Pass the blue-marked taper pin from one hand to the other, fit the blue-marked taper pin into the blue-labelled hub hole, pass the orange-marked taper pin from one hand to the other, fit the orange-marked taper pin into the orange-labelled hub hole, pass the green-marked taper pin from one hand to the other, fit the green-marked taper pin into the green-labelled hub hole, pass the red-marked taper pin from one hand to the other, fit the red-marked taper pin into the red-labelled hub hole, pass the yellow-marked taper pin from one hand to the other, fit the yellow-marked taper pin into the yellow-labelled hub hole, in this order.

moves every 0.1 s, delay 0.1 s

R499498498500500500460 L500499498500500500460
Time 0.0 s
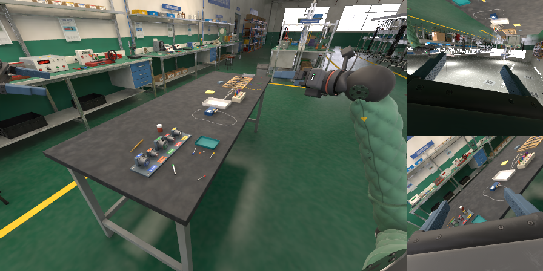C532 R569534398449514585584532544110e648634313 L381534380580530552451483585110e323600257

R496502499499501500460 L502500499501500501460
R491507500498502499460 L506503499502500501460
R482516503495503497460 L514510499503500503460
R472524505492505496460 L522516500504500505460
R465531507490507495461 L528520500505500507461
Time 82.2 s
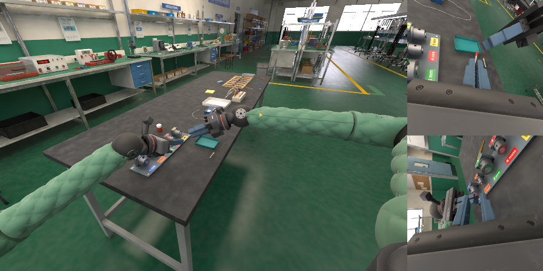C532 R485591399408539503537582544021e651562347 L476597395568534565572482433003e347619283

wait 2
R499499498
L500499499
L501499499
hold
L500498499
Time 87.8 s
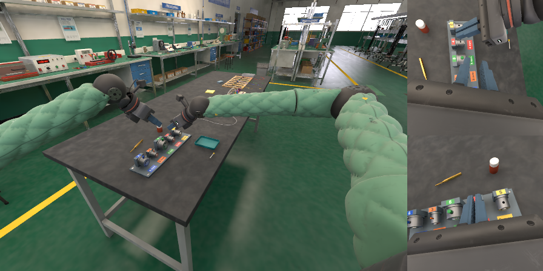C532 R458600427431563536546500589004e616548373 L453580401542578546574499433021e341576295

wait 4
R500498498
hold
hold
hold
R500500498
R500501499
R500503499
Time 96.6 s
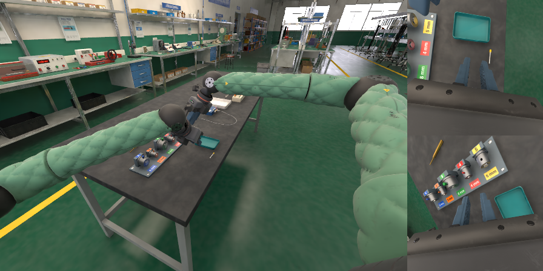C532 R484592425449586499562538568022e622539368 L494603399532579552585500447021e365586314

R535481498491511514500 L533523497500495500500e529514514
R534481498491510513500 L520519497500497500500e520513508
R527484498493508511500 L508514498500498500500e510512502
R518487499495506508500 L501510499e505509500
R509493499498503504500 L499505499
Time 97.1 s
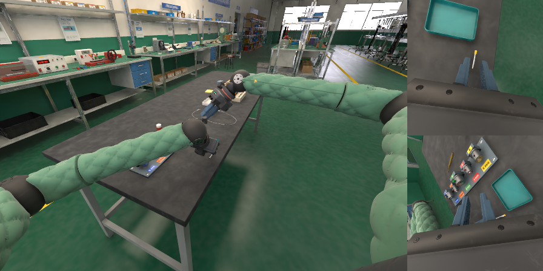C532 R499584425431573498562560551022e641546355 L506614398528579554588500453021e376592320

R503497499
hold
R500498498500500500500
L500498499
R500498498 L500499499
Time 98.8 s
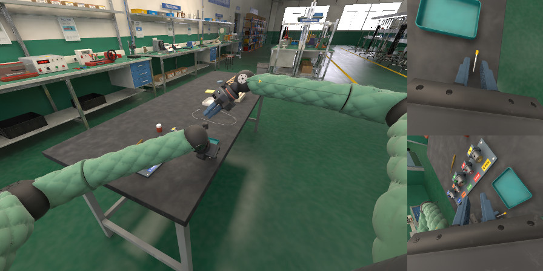C532 R502583425429570499561563548022e644547352 L507621401528579554589500453021e378596320

hold
hold
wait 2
R499498499499500501500 L499497499
R498499498499501502500 L499493499501500500500
R495500498498503503500 L497484501505501499500
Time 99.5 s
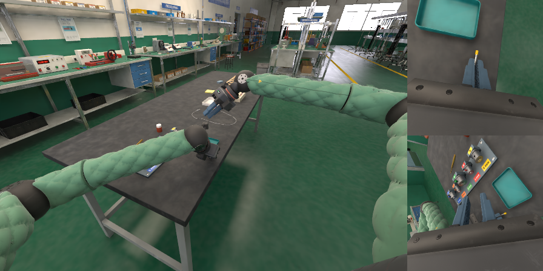C532 R502583425428570498561564548022e644547353 L507621401528579554589500453004e378596320

R493501497497504505500 L492475505509501499500
R490501497496505506500 L484470511513500499500e485492494
R490502498496506507500 L477469517516500498500
R490502498496506507500 L472469520519500497500
R490503498495506508500 L469470521520500497500
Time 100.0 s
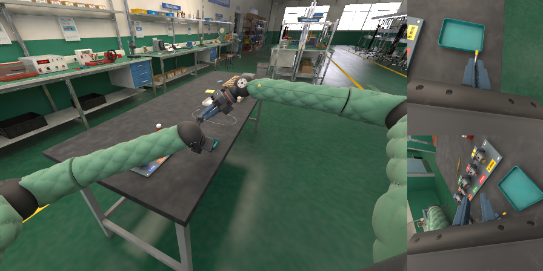C532 R498585424422563500558572539022e644549352 L501610405530568567588507453004e372593317

R490502498496506507500 L471471520520501498500
R491503498496506507500 L472471520519501498500e483507485
R492502498496504506500 L476476516516500498500e487506488
R494500498497503504500 L483483511511500499500
R497499499499502502500 L491490505507500499500
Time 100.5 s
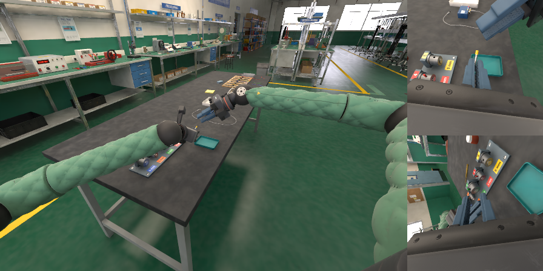C532 R494587424416553504552581528022e645553352 L488597416533544584588517456004e361595309

R499499499500501501500
L499497499
hold
hold
R497500498
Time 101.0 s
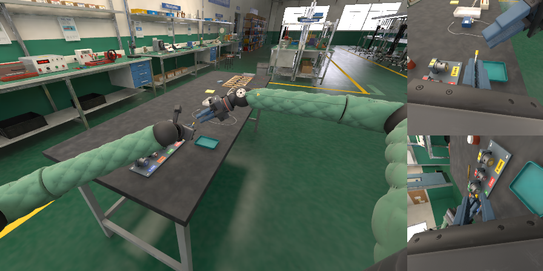C532 R493587424414551504550583526022e645553352 L485593418533536587589520458004e360596307

R494502499
R490505499
R487507500 L499499499
R488506499e489501510
R492504499e491501508
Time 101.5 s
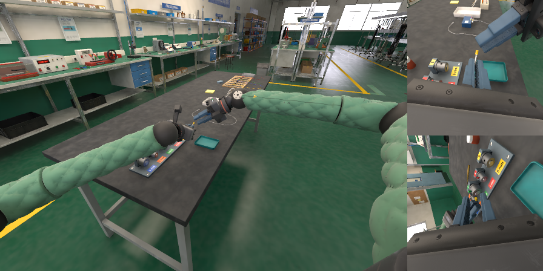C532 R489590424414551504550583526022e643554354 L485593418533536587589520458004e360596307

R496500498e493501506
L500498498
hold
hold
R499499499500500500478
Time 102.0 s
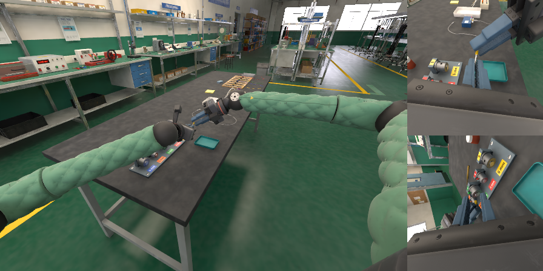C532 R487591424414551504550583526022e642553355 L485593418533536587589520458004e360597307

hold
hold
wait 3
L499498499500500500518
hold
hold
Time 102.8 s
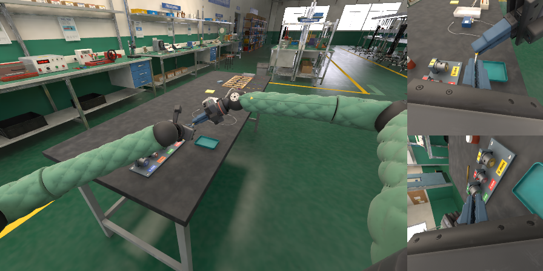C532 R487591424414551504550583526005e641553355 L485593418533536587589520458004e360597307

hold
hold
hold
L500497497
L499494494
R498498499502499499500 L496490490
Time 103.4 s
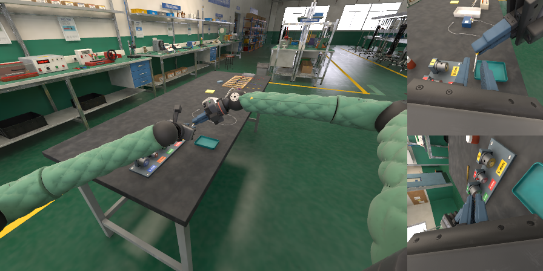C532 R487591424414551504550583526005e642553355 L485593417533536587589520458022e359596307

R495498501505498498500 L492486487499501501500
R491499504509497496500 L488485489496502501500
R487500507513496495500 L484486494494503501500
R485500508516496494500 L481489500493504502500
R485500509517496493500 L480490503492505502500
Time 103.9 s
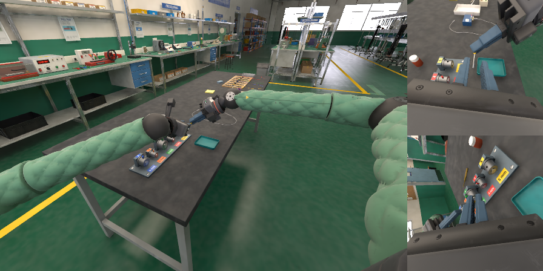C532 R483592427417555508553575540005e638552358 L479587414535542584587519454022e354590305

R485500509517495492500 L479490504492505502500e487470496
R484500509517495492500 L478490504491505502500
R485499510517495493500 L479490504491504502500
R485500510517495493500 L479489504491504502500
R484500509517495493500e479490513 L479490504492505502500
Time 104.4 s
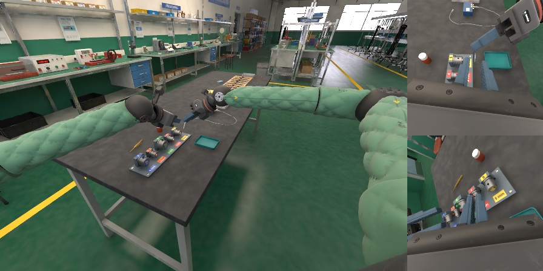C532 R476593433423562519557551565005e630547364 L468583416540555573582514445022e347574302

R483499509518495493500 L478489504492505502500
R484498509517495493500 L478490503491505502500
R485499509517495493500 L479489503491505502500
R486500509516495493500 L479490504491505502500
R487502508515496493500 L479490504492504502500
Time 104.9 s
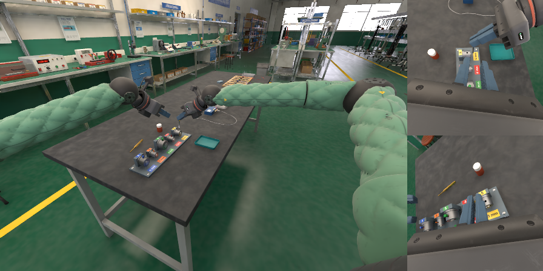C532 R468593438429563531554521582005e622541369 L457578419544567559576507436022e344564300

R490504505513497495500 L479489503492504502500e503489504
R494506502510497496500e487500507 L480489502492504502500
R499506500506498498500e492501505 L483490502493504502500
R499502499504499499500 L489492501496503501500e505500505
R500505498502500499500 L494498499498501501500e505508505
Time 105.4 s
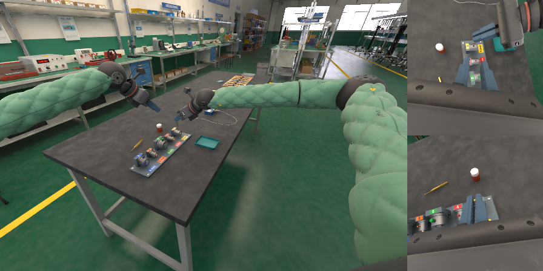C532 R465597441432562538550502586005e617540371 L448574421545576546571500430022e344557300

L496498500499500500500e504506504
R499498498 Le504503504
hold
hold
R500500498
R500502499
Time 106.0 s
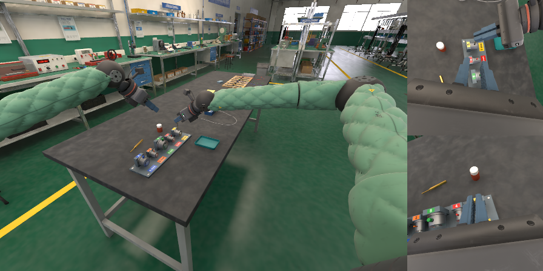C532 R465598441432562539550500586005e617540371 L446574421546577545571500429022e344558300

R500504499
R500504498
R500504498
R500504498
R500503499
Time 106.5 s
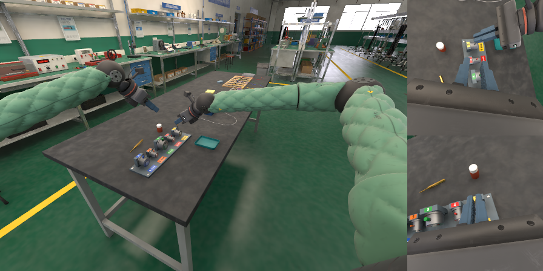C532 R465600441432562539550500586005e617542371 L446574421546577545571500429022e344558300

R500503499
R499503498500500500500
R499503498 L500499499
hold
hold
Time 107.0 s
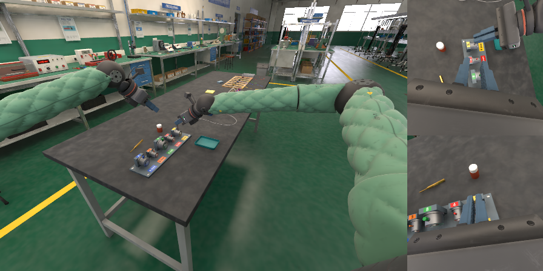C532 R465601441432561540550500586005e617543372 L446574422546577545571500429022e344558301

R499501499
R499499499
R499496498
R500490498
R500489498
R500492498
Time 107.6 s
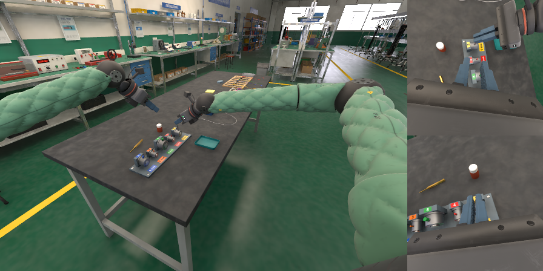C532 R465600441432562539550500586005e617542371 L447574421546577545571500429022e344558300

hold
hold
R499498499
hold
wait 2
R500499498
